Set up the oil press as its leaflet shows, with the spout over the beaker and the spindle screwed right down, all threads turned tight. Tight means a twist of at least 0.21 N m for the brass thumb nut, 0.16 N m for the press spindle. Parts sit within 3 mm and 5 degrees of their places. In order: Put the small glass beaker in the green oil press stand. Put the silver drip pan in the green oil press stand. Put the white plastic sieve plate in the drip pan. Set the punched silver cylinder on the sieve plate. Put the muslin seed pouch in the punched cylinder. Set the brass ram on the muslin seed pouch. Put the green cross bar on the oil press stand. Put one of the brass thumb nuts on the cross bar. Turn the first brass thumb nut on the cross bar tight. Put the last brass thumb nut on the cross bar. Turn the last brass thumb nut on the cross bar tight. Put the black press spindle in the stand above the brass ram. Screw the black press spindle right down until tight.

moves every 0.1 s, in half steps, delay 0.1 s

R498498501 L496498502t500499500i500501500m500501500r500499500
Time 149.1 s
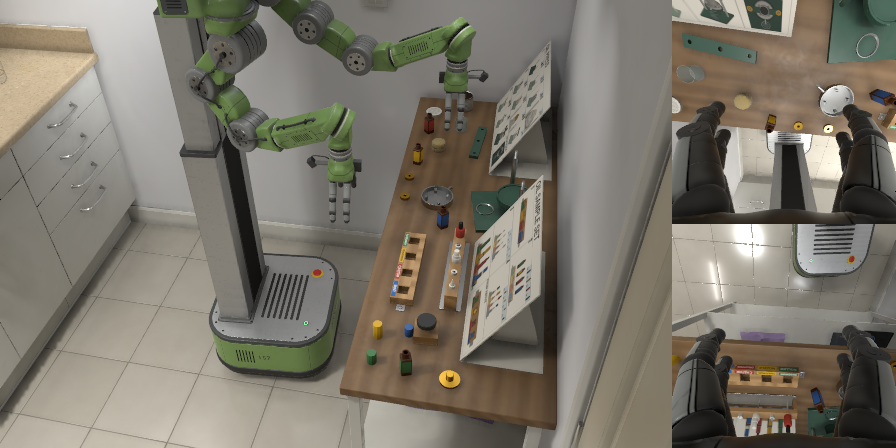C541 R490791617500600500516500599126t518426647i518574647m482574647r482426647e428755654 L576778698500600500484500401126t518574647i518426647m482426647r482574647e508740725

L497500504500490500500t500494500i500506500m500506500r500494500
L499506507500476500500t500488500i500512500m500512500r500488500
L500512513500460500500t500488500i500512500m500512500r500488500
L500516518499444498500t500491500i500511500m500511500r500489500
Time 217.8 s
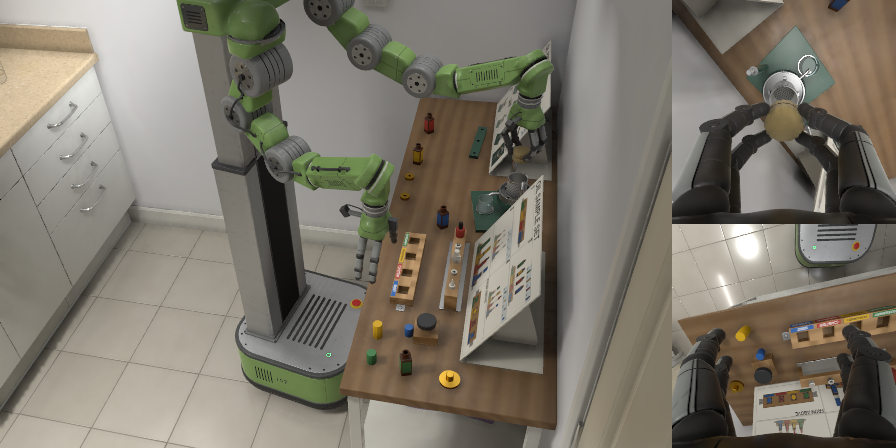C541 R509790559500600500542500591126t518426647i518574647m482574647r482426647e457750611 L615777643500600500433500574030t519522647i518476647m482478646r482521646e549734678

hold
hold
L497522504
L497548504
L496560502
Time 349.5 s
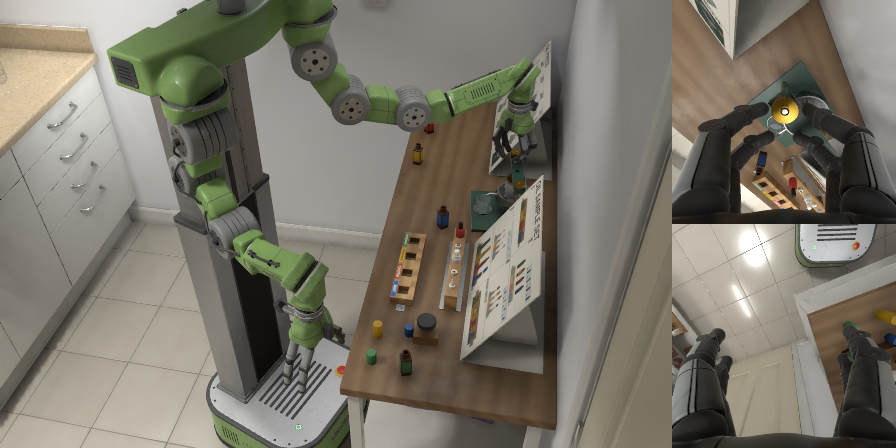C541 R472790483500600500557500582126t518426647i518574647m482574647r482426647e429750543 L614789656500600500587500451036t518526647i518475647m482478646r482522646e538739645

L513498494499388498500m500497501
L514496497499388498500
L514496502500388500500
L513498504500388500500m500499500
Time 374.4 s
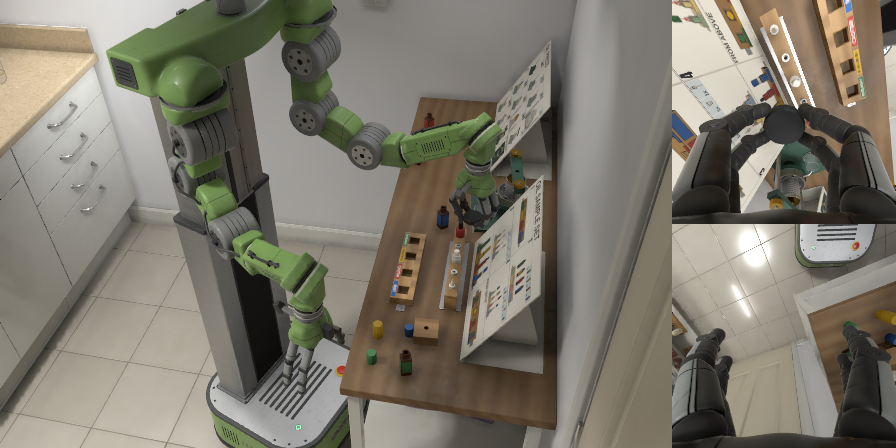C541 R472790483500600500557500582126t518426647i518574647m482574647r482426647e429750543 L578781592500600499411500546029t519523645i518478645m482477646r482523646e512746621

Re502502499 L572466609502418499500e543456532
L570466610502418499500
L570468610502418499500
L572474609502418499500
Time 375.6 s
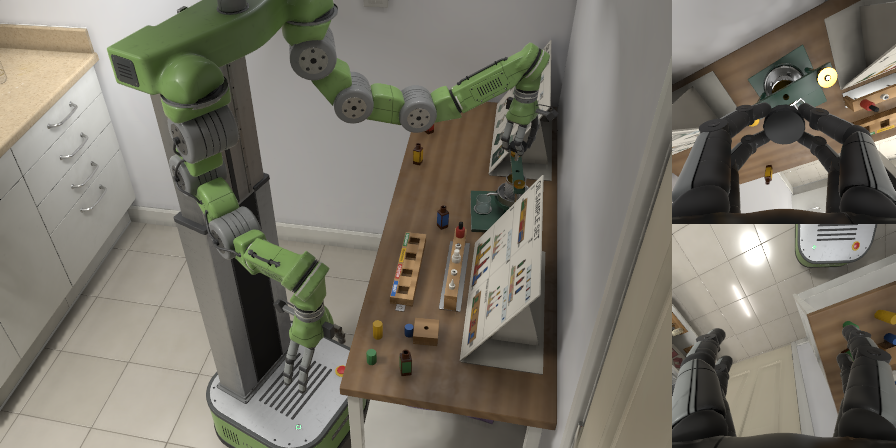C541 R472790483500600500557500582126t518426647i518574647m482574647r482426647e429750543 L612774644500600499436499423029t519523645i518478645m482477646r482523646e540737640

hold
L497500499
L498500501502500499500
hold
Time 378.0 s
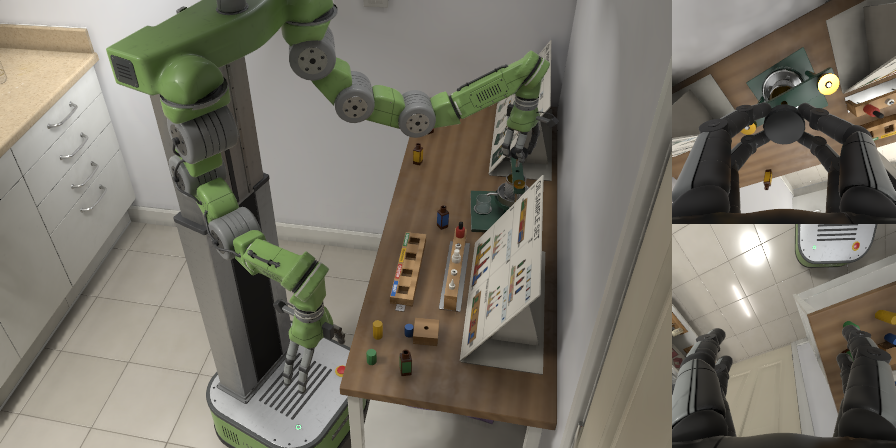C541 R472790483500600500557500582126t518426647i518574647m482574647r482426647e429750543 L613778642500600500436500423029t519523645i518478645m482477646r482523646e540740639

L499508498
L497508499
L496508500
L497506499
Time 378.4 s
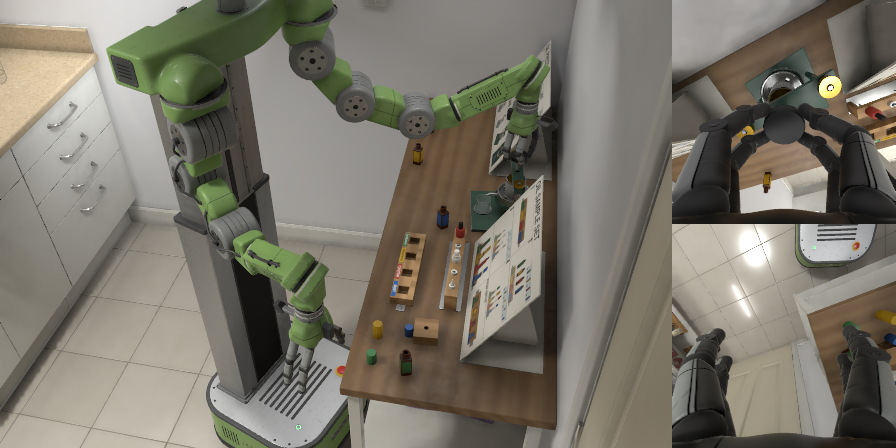C541 R472790483500600500557500582126t518426647i518574647m482574647r482426647e429750543 L613781641500600500436500423029t519523645i518478645m482477646r482523646e539741639

hold
L496498500
hold
hold
L496496500500510500500
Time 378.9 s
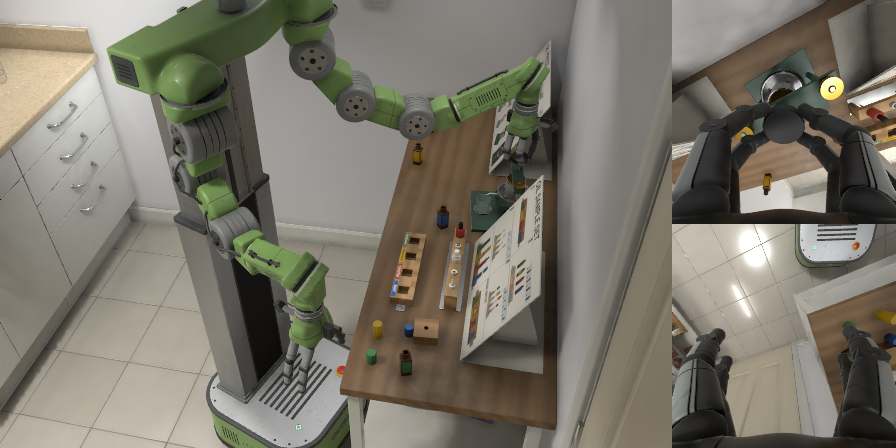C541 R472790483500600500557500582126t518426647i518574647m482574647r482426647e429750543 L613781641500600500436500423029t519522645i518477646m482477646r482522645e539742639

L496496500500526500500t499493498i501513496m501515495r501487496
L496496500500550500500i501513496m501514495r501487496
L496496500500572500500i501513496m501514495r501488496
L496496500499590498500
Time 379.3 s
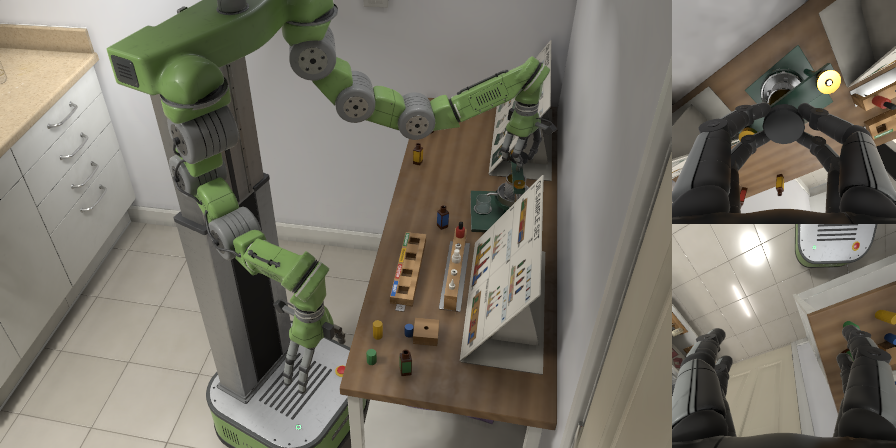C541 R472790483500600500557500582126t518426647i518574647m482574647r482426647e429750543 L613781641500600500414500449029t519522645i518477646m482477646r482522645e539741639

L496496500499604498500i501513496m501514495r501488496
L496496500502610499500i501513497m501514496r501488497
L495496498502612499500i501512497m501514496r501488497
L495496498502612499500i501513496m501514495r501488496
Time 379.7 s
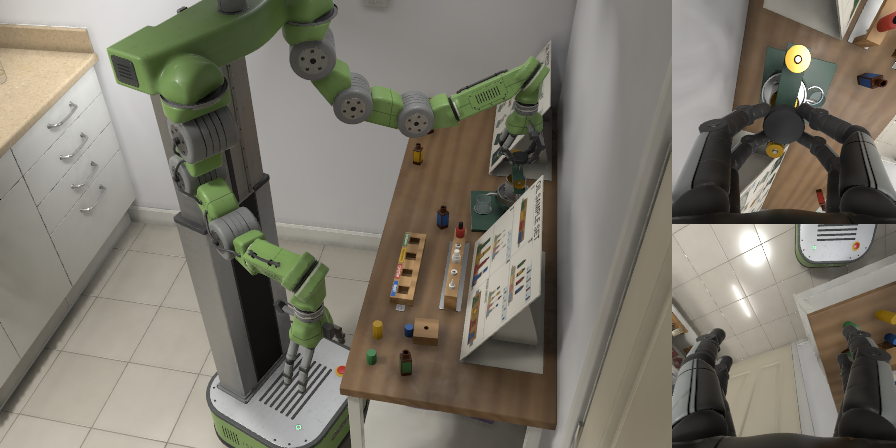C541 R472790483500600500557500582126t518426647i518574647m482574647r482426647e429750543 L613781641500600500401500516029t519522645i518477646m482477646r482522646e538739639

L495496498500610500500
L494496501500610500500
L494496501500612500500i501513496m501514495r501488496
L493496499500612500500
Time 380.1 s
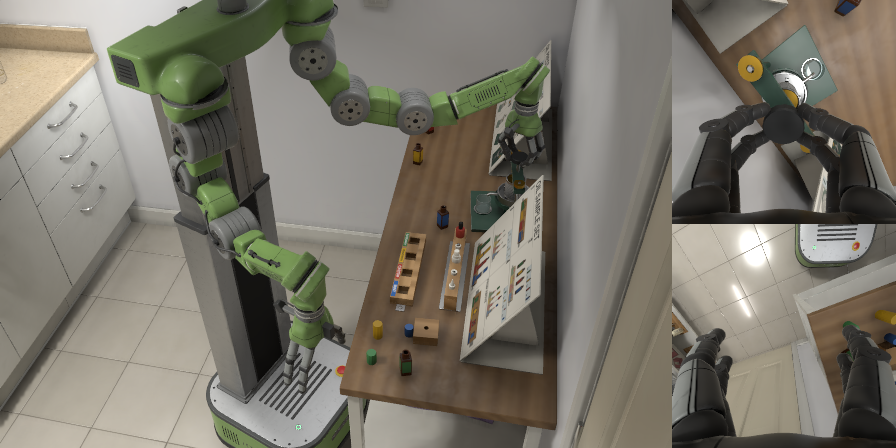C541 R472790483500600500557500582126t518426647i518574647m482574647r482426647e429750543 L613782641500600500454500589029t519522645i518477646m482477646r482522645e538737639

L493496499500610500500
L494496501499612498500
L494496501501612497500
L494496501502610499500
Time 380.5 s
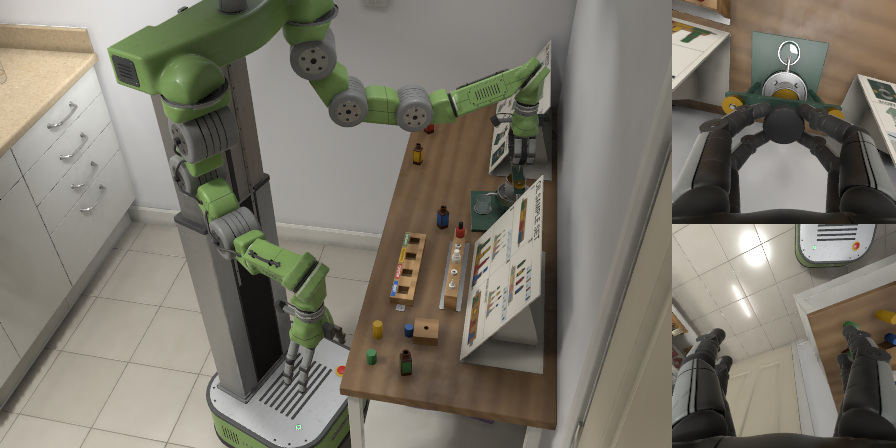C541 R472790483500600500557500582126t518426647i518574647m482574647r482426647e429750543 L613782641500600500535500594029t519522645i518477646m482477646r482522646e537734639

Re503502496 L494496501500610500500e499476498
L494496501500612500500
L494496501499612498500i501512497m501513496r501487497
L494496501499610498500
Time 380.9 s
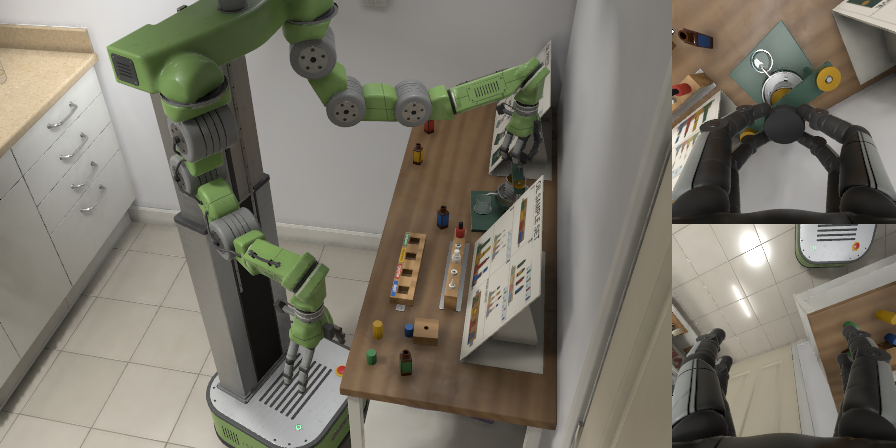C541 R472790483500600500557500582126t518426647i518574647m482574647r482426647e429751543 L613782641500600499593500537029t519523645i518478646m482477646r482523646e536730639

L496496502502610499500
L496496502502612499500i501511497m501512496r501486496
L496496502500612500500
L496498502500610500500
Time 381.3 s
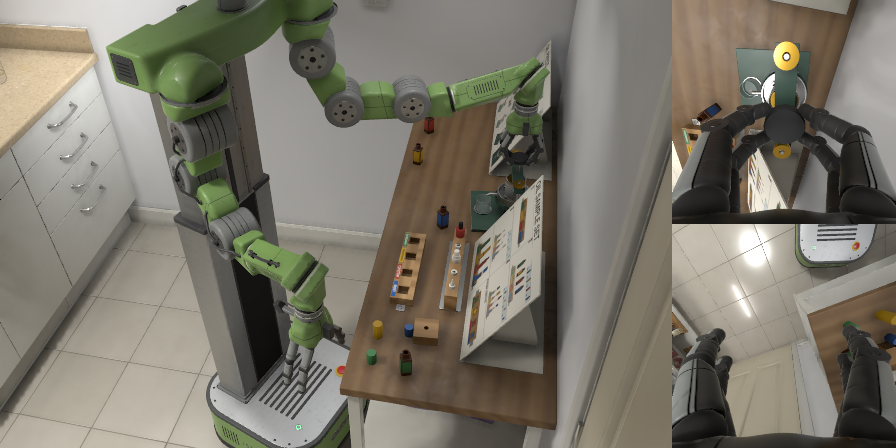C541 R472790483500600500557500582126t518426647i518574647m482574647r482426647e429751543 L613782642500600500594500467029t519523646i518478646m482478646r482523646e536727639

L496498500500612500500
L496496500500612500500
L496496500500612500500
L496498500500610500500e502498499
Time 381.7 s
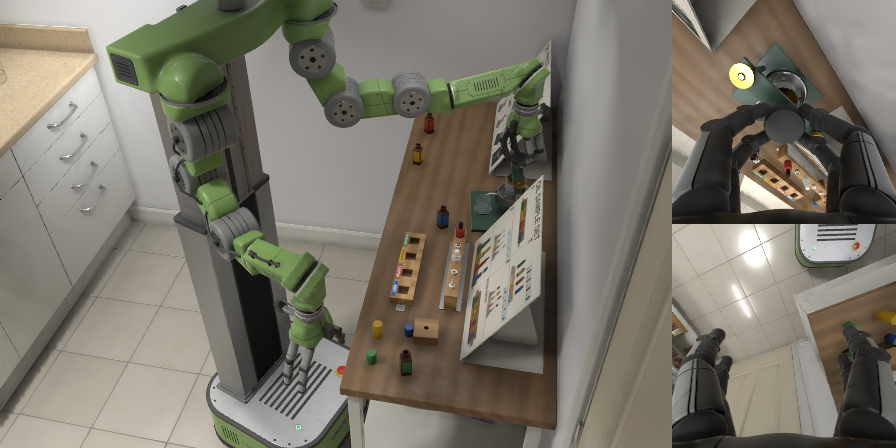C541 R472790483500600500557500582126t518426647i518574647m482574647r482426647e429751543 L613782642500600500529500404029t519523646i518478646m482478646r482523646e536723639

L496498500499606498500
L496496500500588500500
L496496500502562499500i501511496m501512496r501487496
L496496500500534500500
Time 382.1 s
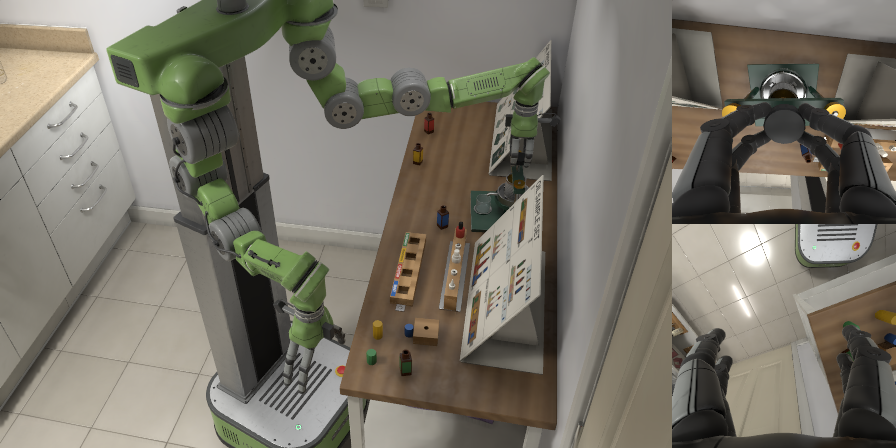C541 R472790483500600500557500582126t518426647i518574647m482574647r482426647e429751543 L613782642500600500470500405029t519523646i518478646m482478646r482523646e536722639

L496496500500512500500
hold
hold
L496496500500498500500t500496499i501506498m501506498r501493498
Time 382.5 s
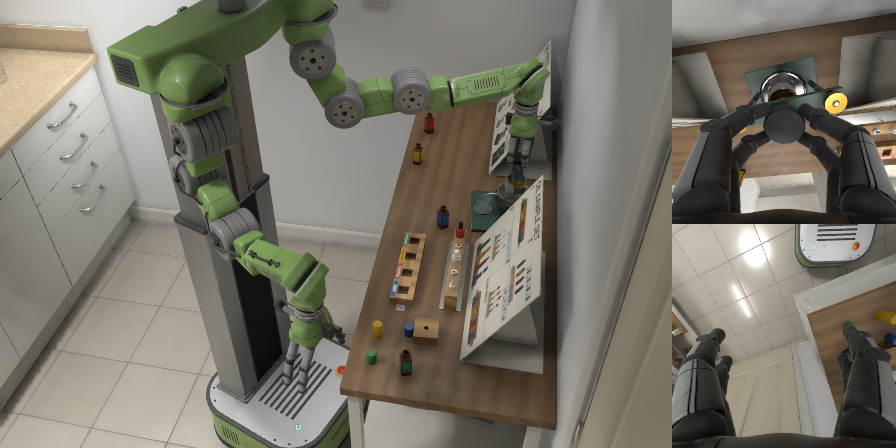C541 R472790483500600500557500582126t518426647i518574647m482574647r482426647e429751543 L613782642500600500461500408029t519523646i518478646m482478646r482523646e536722639

L496496500500496500500t500501500i500501500m500501500r500500501
L496496500500492500500i500499500m500499500r500501500
L496496500500484500500t500502500i500499500m500499500r500502500
L496498500500464500500t500502500i500498500m500498500r500502500
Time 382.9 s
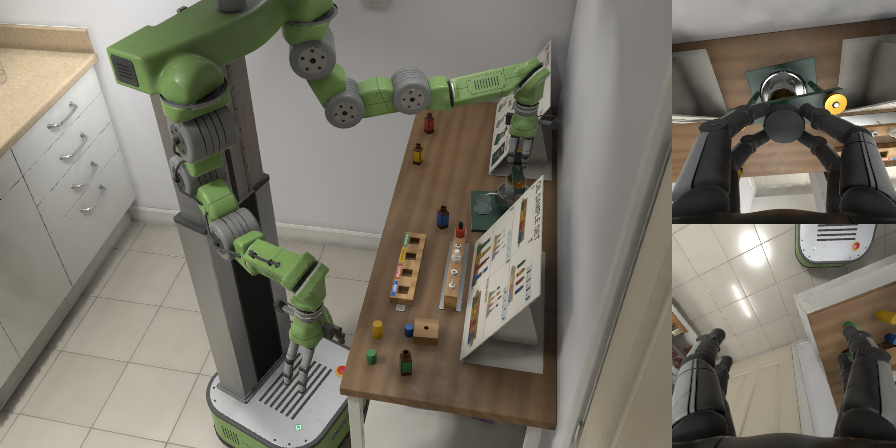C541 R472790483500600500557500582126t518426647i518574647m482574647r482426647e429751543 L613782642500600499470499405034t519526646i518476646m482475646r482525646e536722639

L496498500502442499500t500503500i500498500m500498500r500503500
L497498499500418500500t500505500i500493500m500494500r500506500
L497498499500400500500t500505500
L498498501500392500500t500503500i500495500
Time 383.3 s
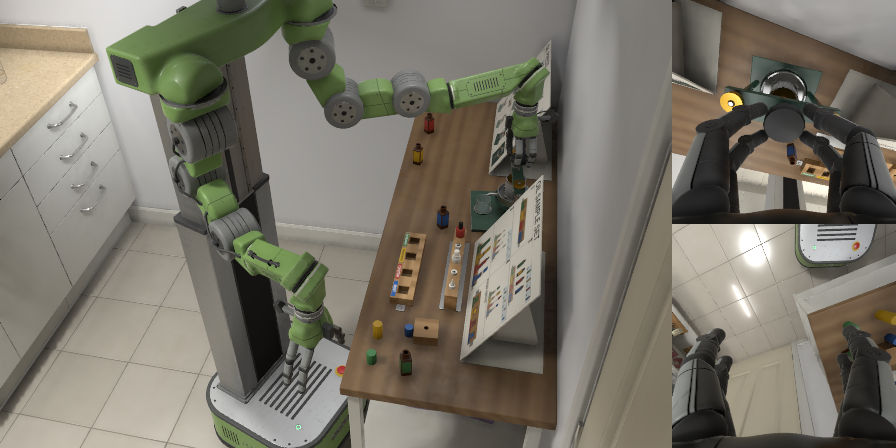C541 R472790483500600500557500582126t518426647i518574647m482574647r482426647e429751543 L613782642500600500523500403044t519530646i518471646m482471646r482529646e536725639

L496498500500390500500
L496498500500390500500t499500501
L496498500500390500500
L497498499500390500500
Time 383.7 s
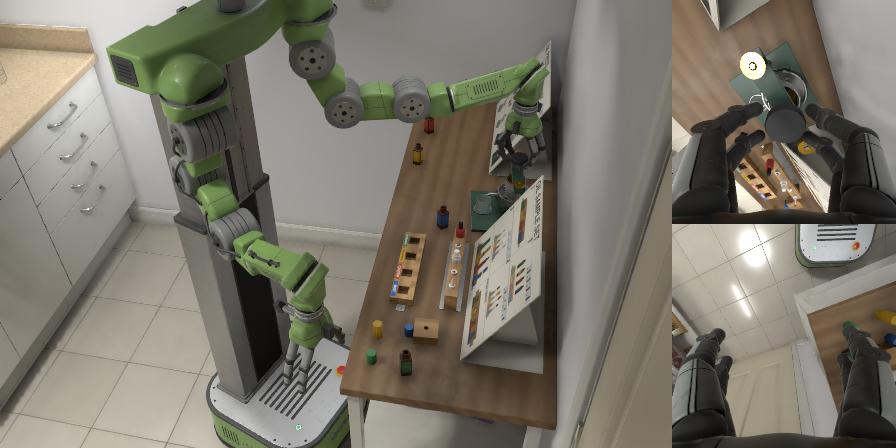C541 R472790483500600500557500582126t518426647i518574647m482574647r482426647e429751543 L613782642500600500592500460047t518531647i518469646m482469646r482531646e536729639

L497498499500390500500
L497498499500390500500
L498498501500390500500
L497498499498390501500
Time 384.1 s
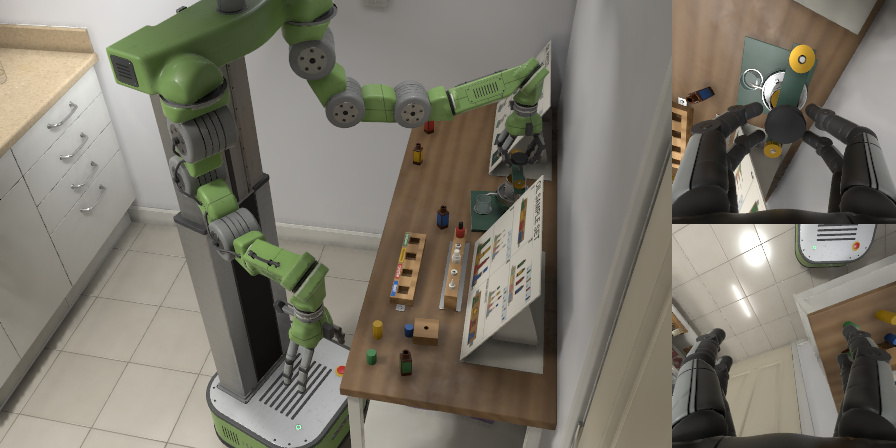C541 R472790483500600500557500582126t518426647i518574647m482574647r482426647e429751543 L613782642500600500595500531046t518531647i518469646m482469646r482531646e537733639

L497498499498390501500
L497498499500390500500
L498498501500390500500
L496498500500390500500
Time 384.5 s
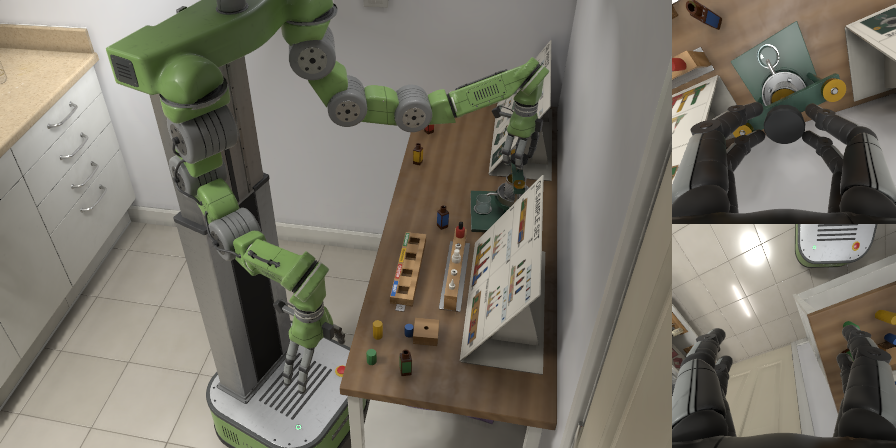C541 R472790483500600500557500582126t518426647i518574647m482574647r482426647e429751543 L613782641500600500533500594046t518531647i518469646m482469646r482531646e537736639

L496498502500390500500
L497498499500390500500
L497498499498390501500
L497498499498390501500
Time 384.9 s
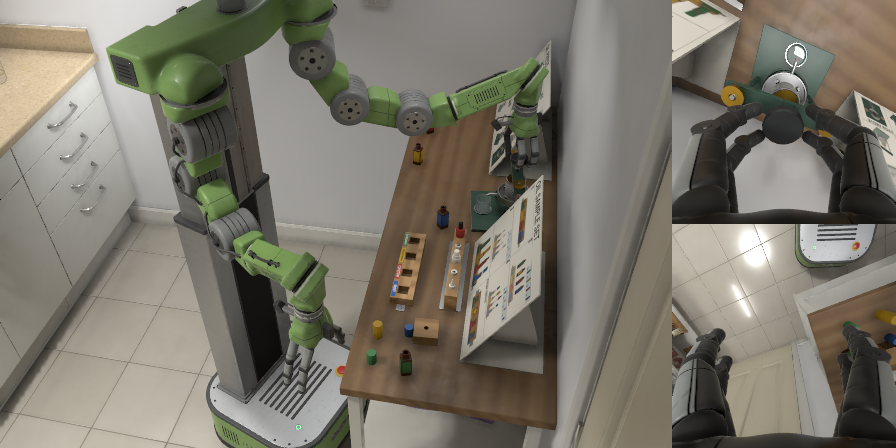C541 R472790483500600500557500582126t518426647i518574647m482574647r482426647e429751543 L613782641500600499453501588046t518531647i518469646m482469646r482531646e538739639

L498496501500390500500
L498498501500390500500
L497498499500390500500
L496498500500390500500
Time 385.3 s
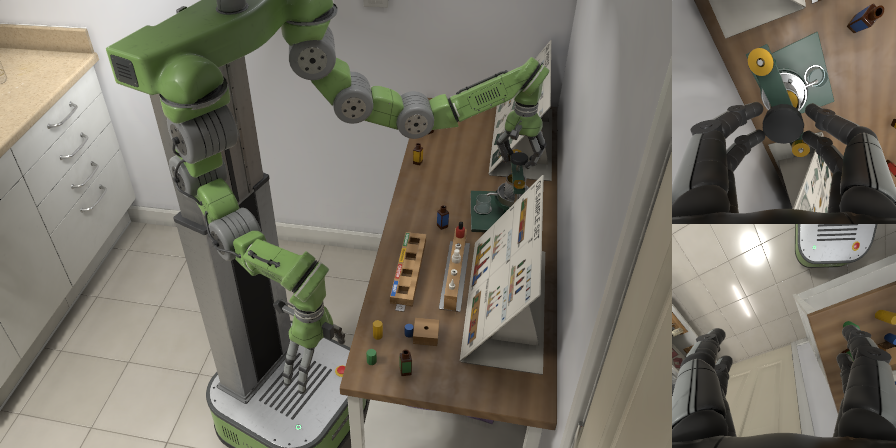C541 R472790483500600500557500582126t518426647i518574647m482574647r482426647e429751543 L613782641500600500403500526046t518531647i518469646m482469646r482531646e539741639

L496496500500390500500
L496498502500390500500
L497498499500394500500
L497498499500412500500
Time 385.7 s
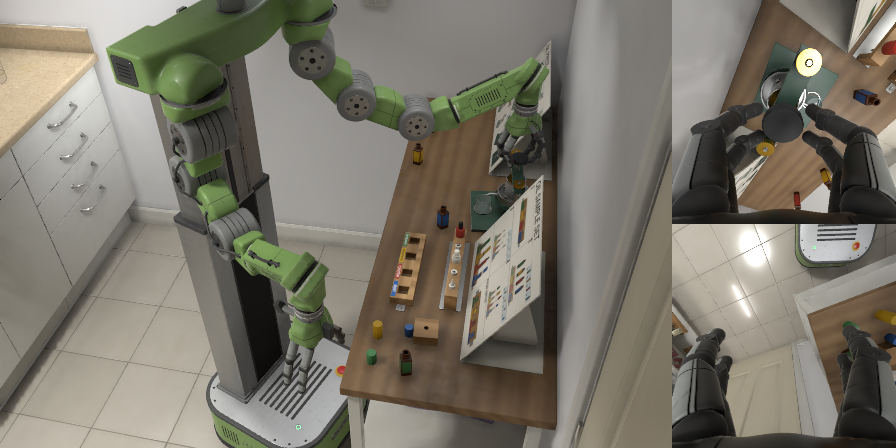C541 R472790483500600500557500582126t518426647i518574647m482574647r482426647e429751543 L613782642500600500410500457046t518531647i518469646m482469646r482531646e539743639

L497496499499438498500
L497498499499466498500
L496498500500488500500
L496496502500498500500
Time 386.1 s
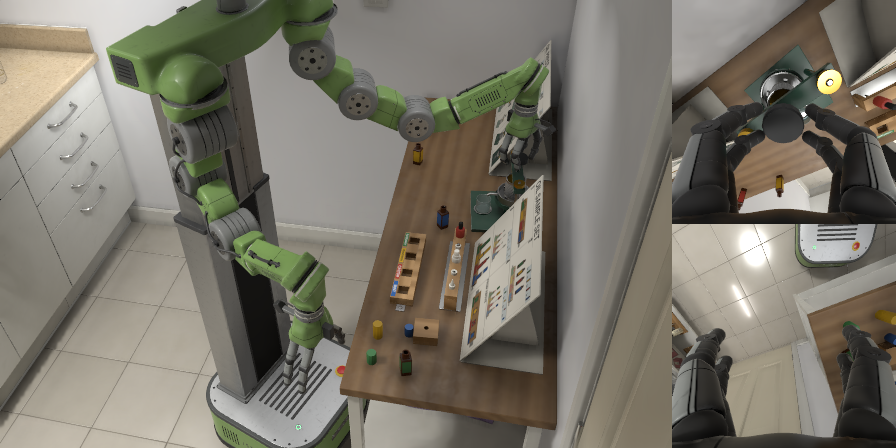C541 R472790483500600500557500582126t518426647i518574647m482574647r482426647e429751543 L613782641500600500427500432046t518531647i518469646m482469646r482531646e539743639

hold
L497498499
L497498499
Lt500497500i500503500m500502500r500498500
L498498501t500491500i500508500m500508500r500492500
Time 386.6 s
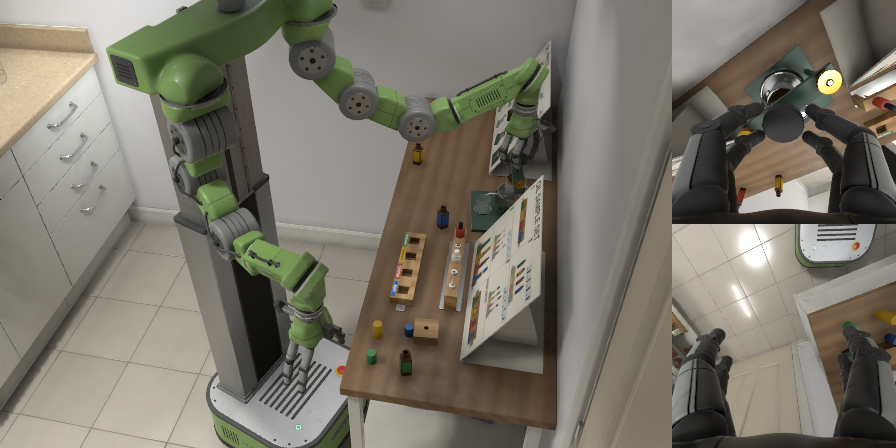C541 R472790483500600500557500582126t518426647i518574647m482574647r482426647e429751543 L613782642500600500427500432046t518531647i518469646m482469646r482531646e539743639

L500498500500502500500t500494500i500505500m500505500r500495500
Lt500495499i500506499m500507499r500493499
L497498499500504500500t500493497i500511497m500511497r500489497
L496498500500504500500t500491497i500512497m500512497r500488497
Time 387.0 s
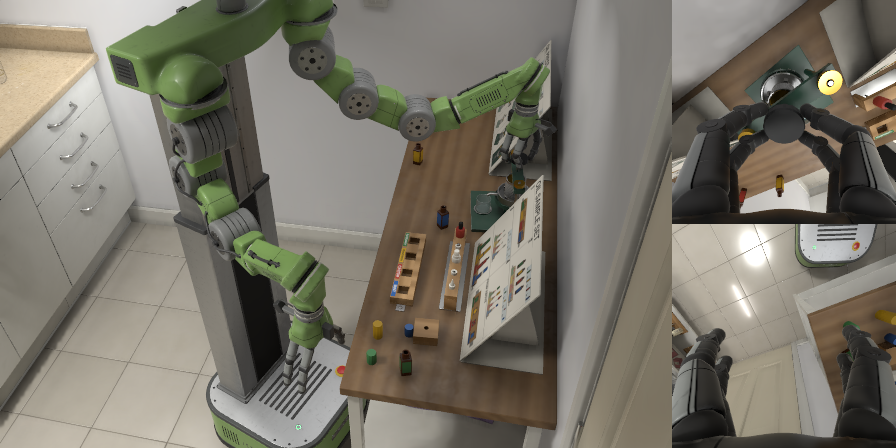C541 R472790483500600500557500582126t518426647i518574647m482574647r482426647e429751543 L613782641500600500426500433032t518524646i518476646m482476646r482524646e540743639

L497496499500506500500t500494498i500508498m500508498r500492498
L497496499500512500500
L496496500499522498500i500508498
L496496500499544498500m500508498r500492498
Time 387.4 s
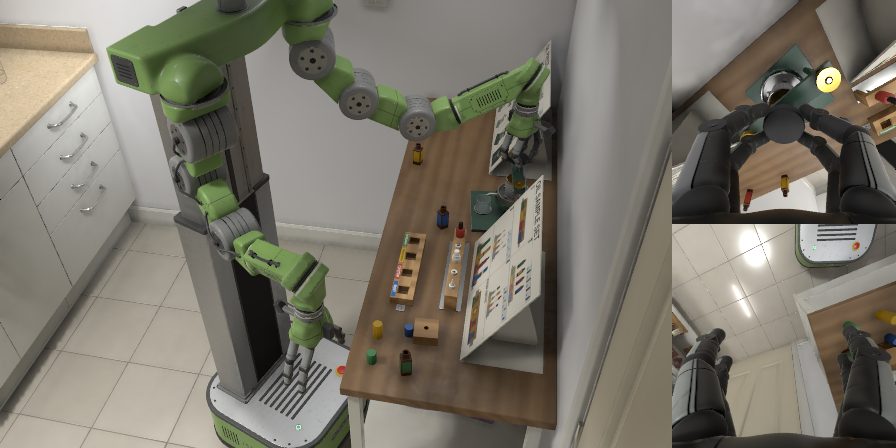C541 R472790483500600500557500582126t518426647i518574647m482574647r482426647e429751543 L613782641500600499417500444031t518523646i518477646m482477646r482523646e540743639

L498496501500566500500
L497498499502590499500t500494498i500509497
L496496500502608499500t500493498i500510497m500510497r500490497
L496496500500616500500t500492497i500512496m500511496r500488496
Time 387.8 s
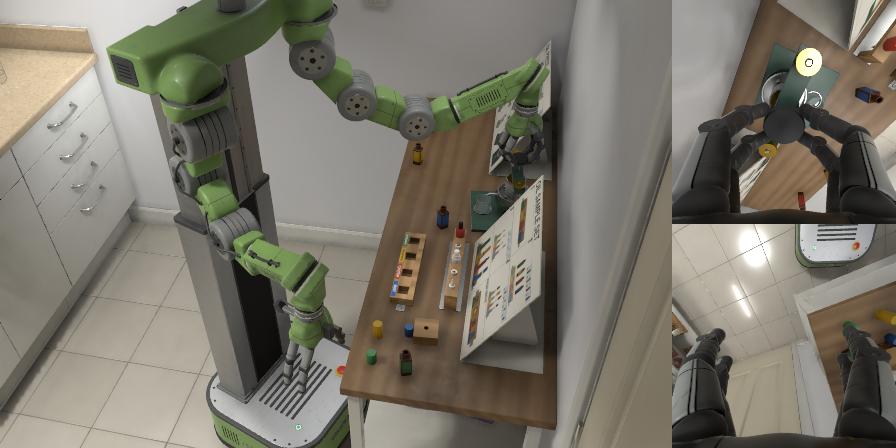C541 R472790483500600500557500582126t518426647i518574647m482574647r482426647e429751543 L613782641500600500400500499031t518523646i518477646m482477646r482523646e539742639

L497498499500618500500m500512496
L497496499500618500500
L496496500500618500500t500492498
L496496500500618500500
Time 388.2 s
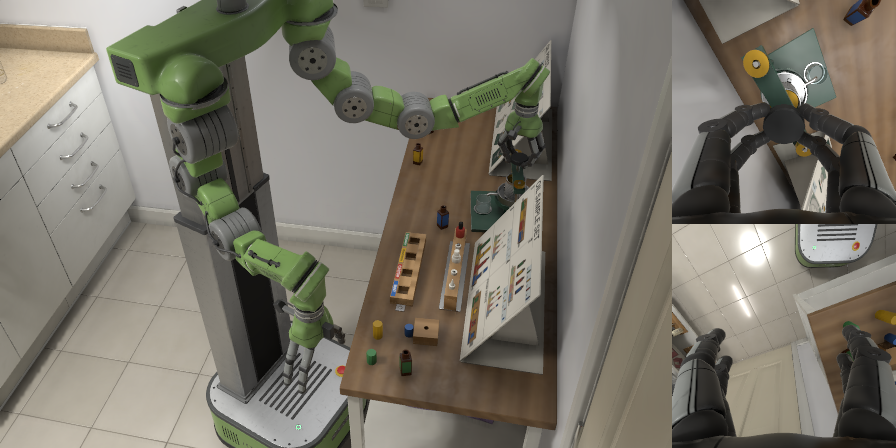C541 R472790483500600500557500582126t518426647i518574647m482574647r482426647e429751543 L613783641500600500436500577030t518523646i518477646m482478645r482523646e539740639

L496496500500618500500
L496496500500618500500
L496496500499618498500
L496496500499618498500
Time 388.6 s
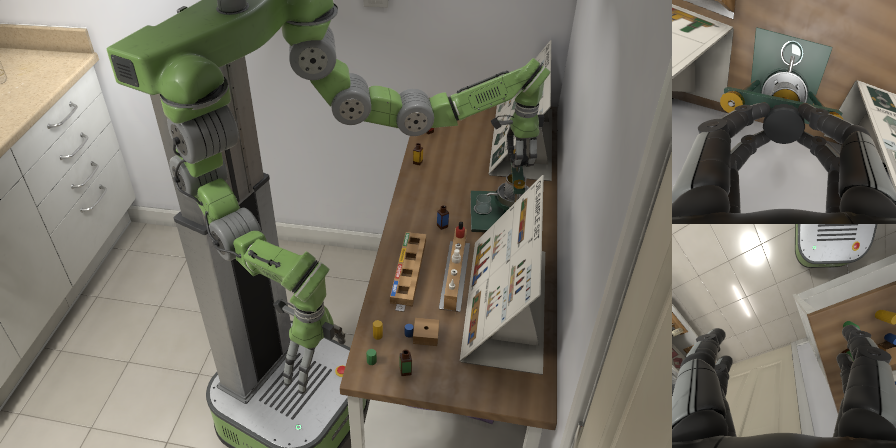C541 R472790483500600500557500582126t518426647i518574647m482574647r482426647e429751543 L613783641500600499528501596030t519523646i518477646m482478646r482523646e538738639

L496496500502618499500
L496496500502618499500
L496496502500618500500
L496496502500618500500
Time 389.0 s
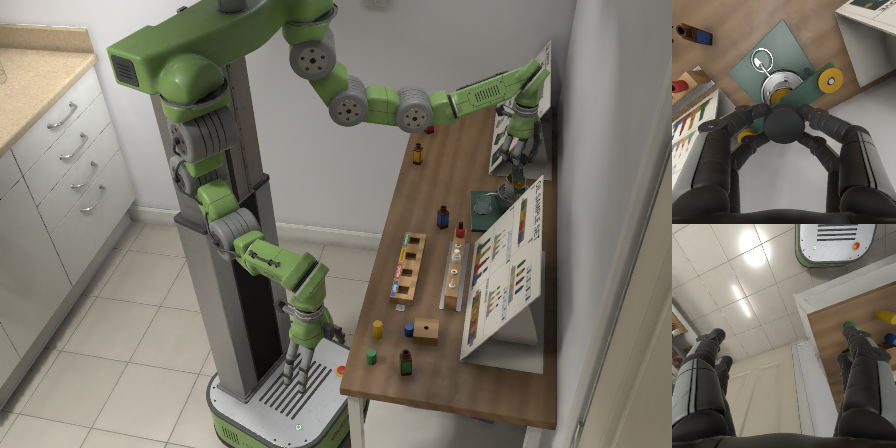C541 R472790483500600500557500582126t518426647i518574647m482574647r482426647e429751543 L613783641500600500592501539030t519523646i518477646m482478646r482523646e538735639

L496496502499618498500
L496496500499618498500
L496496502502618499500
L498498501502618499500
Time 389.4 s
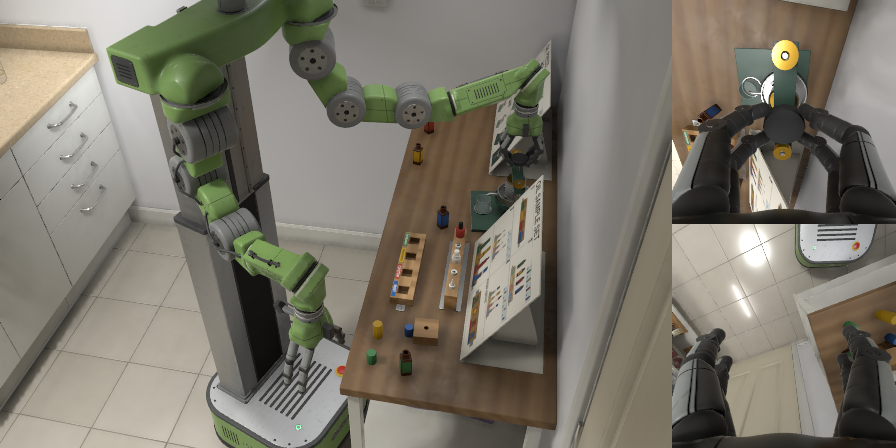C541 R472790483500600500557500582126t518426647i518574647m482574647r482426647e429751543 L613783641500600500589500454030t519523646i518477645m482478645r482523646e537732639

L498496501499616498500
L496496502499616498500
L498496501500618500500
L498496501502618499500
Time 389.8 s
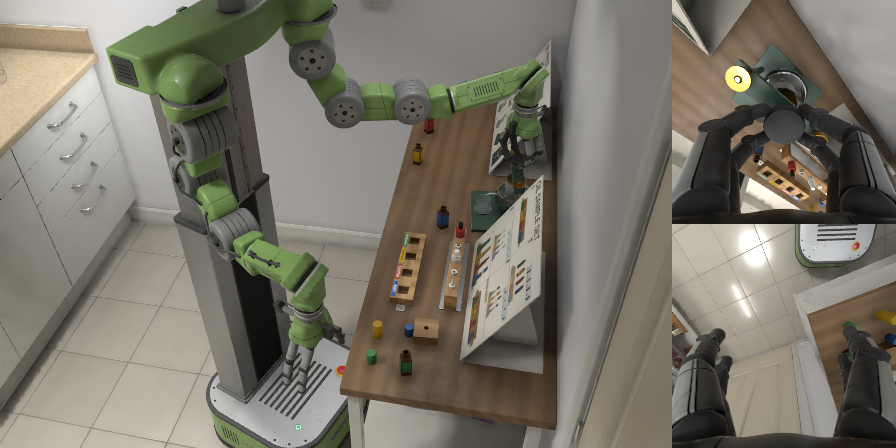C541 R472790483500600500557500582126t518426647i518574647m482574647r482426647e429751543 L613783641500600500522500402030t519523646i518477645m482478645r482523646e536728639

L497496499499614498500
L497496499500592500500
Re502502499 L498496501500564500500e502474499
L497496499500534500500
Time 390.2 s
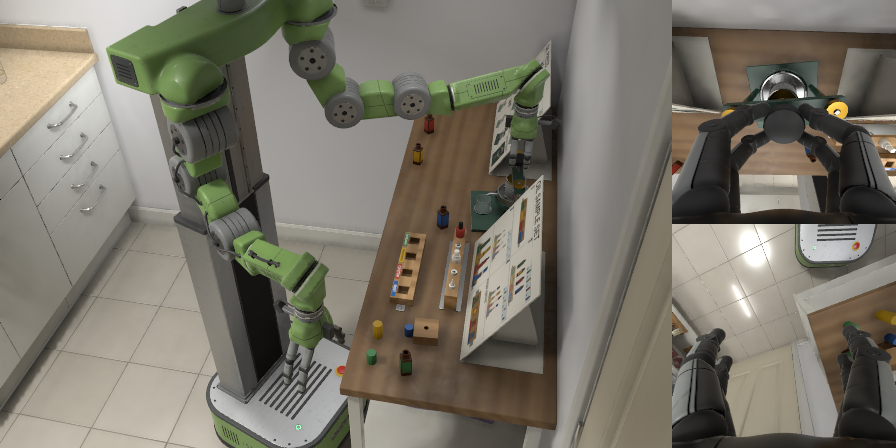C541 R472790483500600500557500582126t518426647i518574647m482574647r482426647e429751543 L613783642500600500465500406030t519523646i518477645m482478645r482523646e536724639

hold
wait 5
L497494499
hold
hold
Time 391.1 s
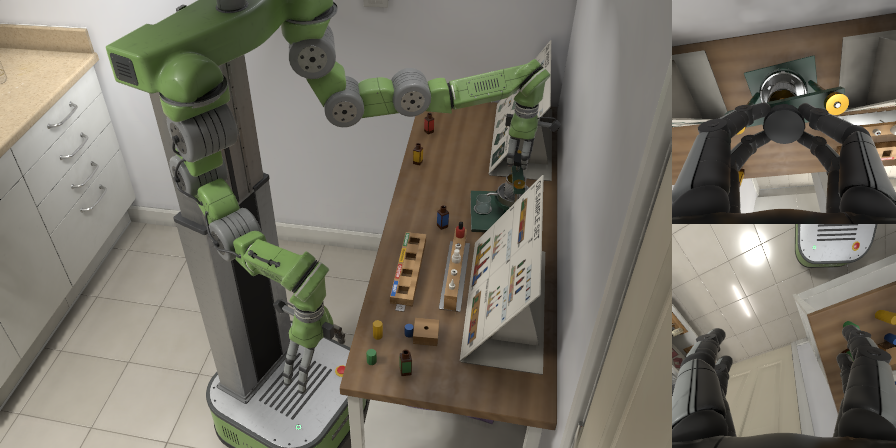C541 R472790483500600500557500582126t518426647i518574647m482574647r482426647e429751543 L613783641500600500461499408030t519523646i518477645m482478645r482523646e536723639

Lt500496499i501506499m501506499r501494499
L497494499499498498500t500499500i500500501m500501500r500499500
L497494499499492498500t500501500i500499500m500499500r500501500
L497496499500484500500t500502500i500499500m500499500r500502500
L497498499500466500500t500502499i500498499m500498499
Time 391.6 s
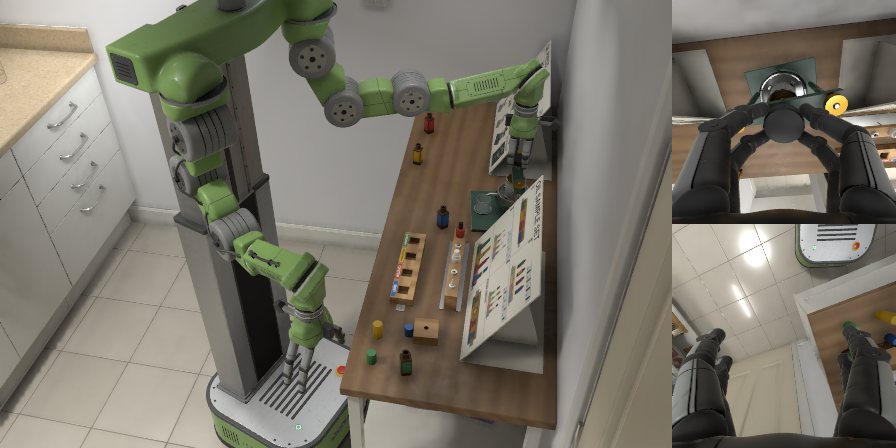C541 R472790483500600500557500582126t518426647i518574647m482574647r482426647e429751543 L614783641500600499470499405034t519525646i518475646m482475646r482525646e536724639

L497498499500442500500t500503500i500497500m500498500r500503500
L496500500500416500500t500505500i500495500m500495500r500505500
L498498501500398500500i500495500m500495500r500505500
L496500500501392502500m500496500
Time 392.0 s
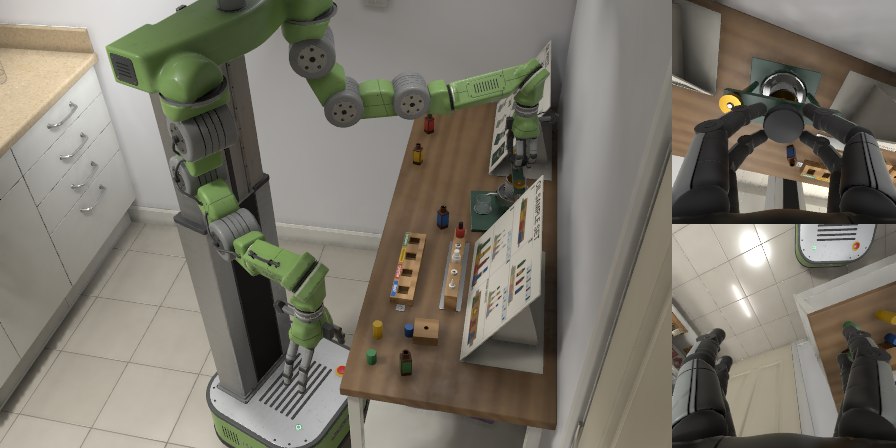C541 R472790483500600500557500582126t518426647i518574647m482574647r482426647e429751543 L614783641500600500533499406043t519530646i518471646m482470646r482530646e536727639

L497498499500390500500i500498500
L497498499500390500500i500499501
L496498502500390500500
L496498502500390500500t500501500
